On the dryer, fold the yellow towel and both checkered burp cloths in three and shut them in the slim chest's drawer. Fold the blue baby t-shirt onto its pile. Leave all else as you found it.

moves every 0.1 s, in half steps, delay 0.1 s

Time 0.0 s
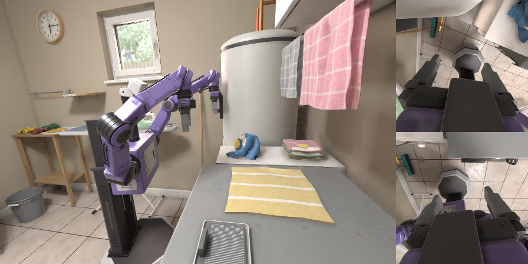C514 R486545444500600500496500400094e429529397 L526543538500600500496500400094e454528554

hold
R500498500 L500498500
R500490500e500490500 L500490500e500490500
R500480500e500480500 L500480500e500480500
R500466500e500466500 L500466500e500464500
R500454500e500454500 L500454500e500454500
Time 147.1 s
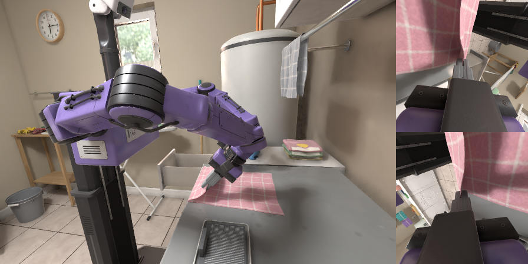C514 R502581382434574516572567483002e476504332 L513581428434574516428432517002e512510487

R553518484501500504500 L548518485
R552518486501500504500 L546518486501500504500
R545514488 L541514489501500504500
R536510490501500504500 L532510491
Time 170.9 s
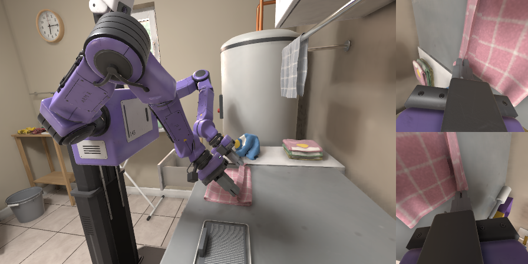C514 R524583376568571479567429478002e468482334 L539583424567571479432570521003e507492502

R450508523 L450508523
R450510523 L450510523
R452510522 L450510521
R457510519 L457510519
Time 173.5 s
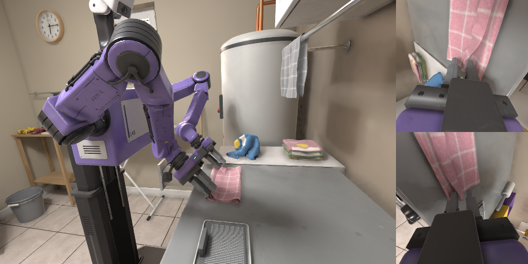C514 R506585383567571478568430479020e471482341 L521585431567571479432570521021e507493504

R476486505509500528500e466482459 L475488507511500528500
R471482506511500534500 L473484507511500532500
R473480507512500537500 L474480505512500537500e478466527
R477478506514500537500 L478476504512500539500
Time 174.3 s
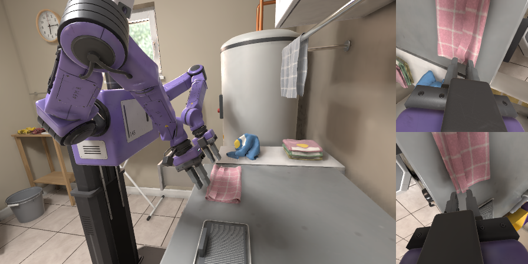C514 R500579384539591487587459473020e460476329 L516579433540591488413541528021e500484510

R497462503514500539500 L496462499512500539500
R504458501514500539500 L502458499512500539500
R511456499514500537500 L509456496512500539500e499500502
R513458498513500533500 L512458495511500534500
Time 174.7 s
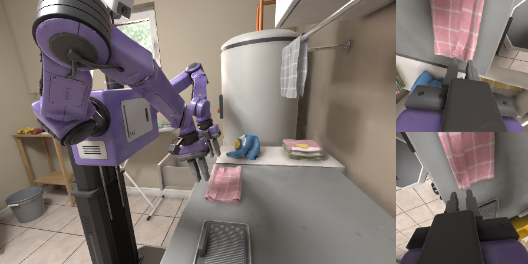C514 R500573384520598493593478470020e455476324 L516573433521598494407522530021e499482511

R513466498511500526500 L512466495508500529500
R509478498507500519500 L507476496
hold
hold
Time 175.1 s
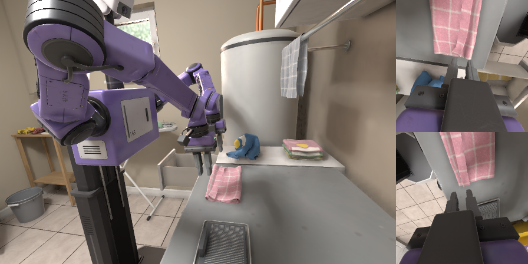C514 R502568384508600498595491470020e455478322 L517568432509600497405509530021e499482511

hold
hold
hold
R504504501501498504507 L503504497502498507507
R510508503503496511518 L507510492505498512518
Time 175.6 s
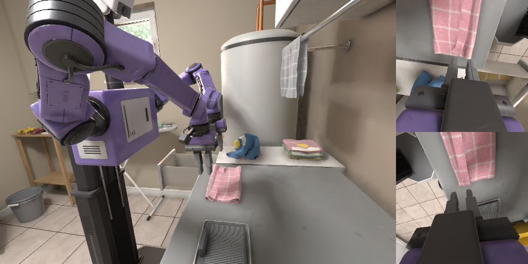C514 R502568384508600498595492470020e455478322 L517568432508600497405509530023e499482510

R519518507507494521500 L511518484506496523500
R525526507508494529530 L514526479508494529511
R526532510511494534500e550548514 L513532477509492534500
R522536511510494536528 L510536480510492536510
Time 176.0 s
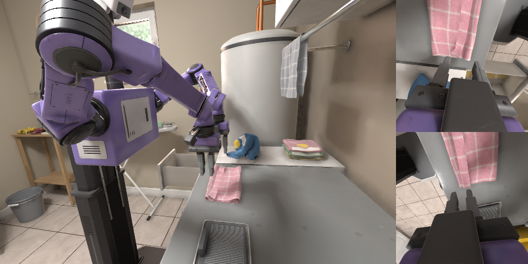C514 R504571385498600500596502472047e460482324 L519571430497600500404497528050e503485505

R516538511512492537500 L503538482510492536500
R507540510511492534500 L500540485509494534500
R504542509 L497542489507496525500
R502546509 L496546491e518538474
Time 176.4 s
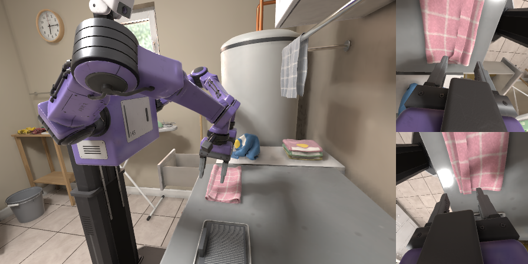C514 R507577386479598505595522476060e467490327 L520577427479598505405478524060e507491497

R500550508 L496550493
R498552508 L493552494
R496548507 L493548496
R496540505500500500500 L494540498
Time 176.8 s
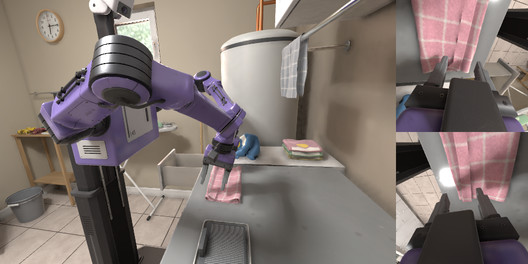C514 R507584387475597506594526477060e470493329 L519584426475596506406474523060e509496495

L496526499
L498514499
R500504500
hold
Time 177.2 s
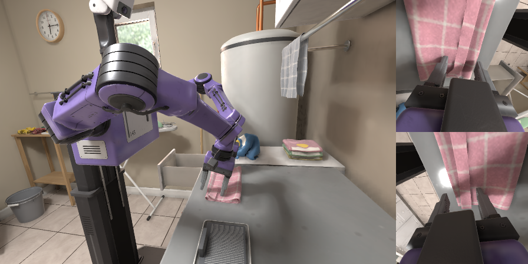C514 R507588388475597506594526478060e471495329 L519588426475597506406474523060e510497494

hold
R496502501 L496500501
R489502503e497502495 L489500503
R480502505e496504493 L480500505
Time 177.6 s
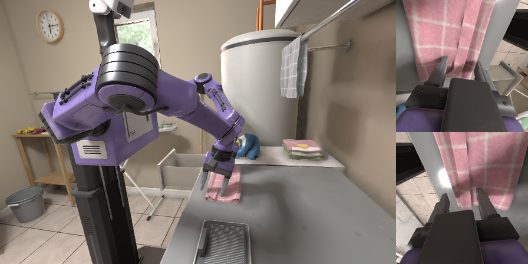C514 R506588388475597506594526477060e471495329 L518588426475597506406474523060e510497494

R473502507 L473500507
R469502508 L471500508
R466500509 L469500508
R466500509 L468498509
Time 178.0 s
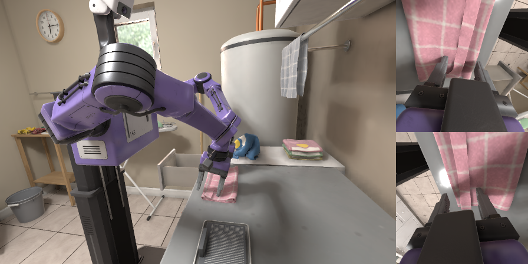C514 R502589389475597506594525478060e470495328 L514588427475597506406474523060e509496495

R466498509 L468496509
R467496507 L468494509e496494513
R467492507 L469490508e496494513
R469490508 L469488508
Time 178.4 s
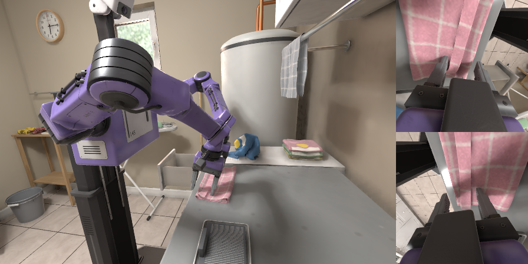C514 R497588390475597506594526478060e469493327 L509588428475597506406474523060e508495497

R471488508 L469486508
R475490507 L473488507
R480492505 L477490506
R487494502
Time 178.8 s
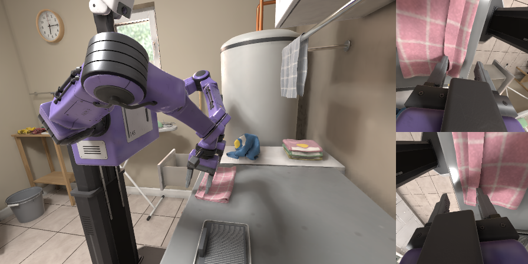C514 R493586391475597506594526478060e468491327 L505586429475597506406474523060e507493499

hold
hold
hold
R500504500
R502508501
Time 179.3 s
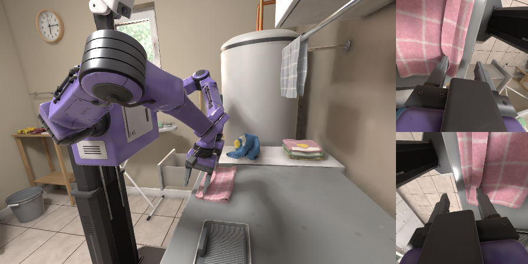C514 R492586391475597506594526478060e467491326 L504585430475597506406474523060e507492499

R504514499 L500502500
R504518499 L499502502
R504516499
R504514499 L500502506
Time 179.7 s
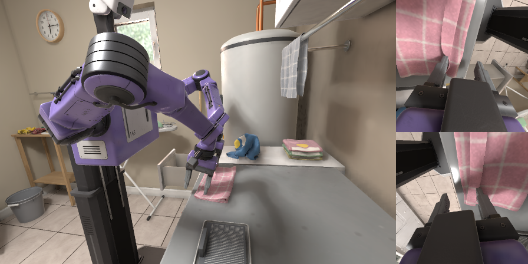C514 R493588391475597506594526478060e468492327 L504586430475597506406474523060e507492499

L499502510
L497502516
L493500523
L490500528
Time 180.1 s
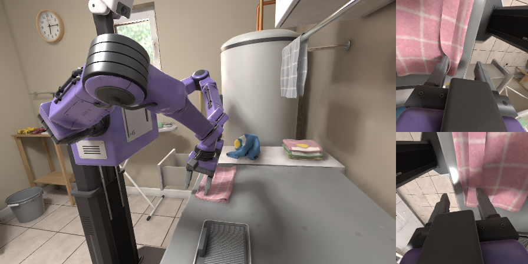C514 R493589391476597506594525477060e469492327 L504586432475597506406474523060e507492501

L487500530
L483500529
L480500525
L479498523
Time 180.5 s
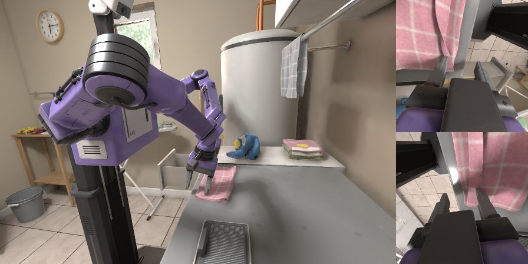C514 R493589391476597506594525477060e469492327 L501586436475597506406474523060e506491505

L480498519
L482498513
hold
hold
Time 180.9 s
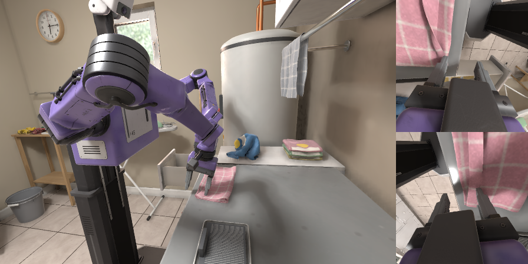C514 R493589391476597506594525477060e469492327 L498586439475597506406474523060e505490507

hold
hold
L504502493e505508497
Re503510497 L505502483
L509504467
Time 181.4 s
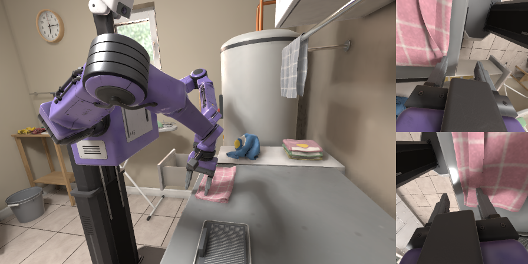C514 R493589391476597506594525477060e469492327 L498586438475597506406474523060e505491507

L511504455
L509504448
L505504447
L499504446
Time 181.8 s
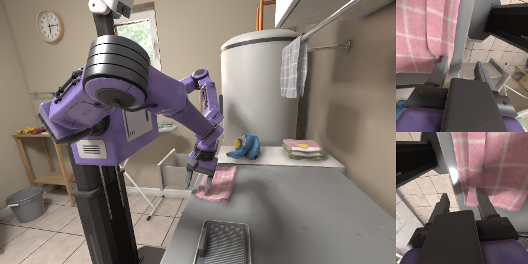C514 R493589391476597506594525477060e469493327 L499586431475597507406474523060e507492500

L495506446
L496506449
L496508455e507512462
R501502498 L497512466
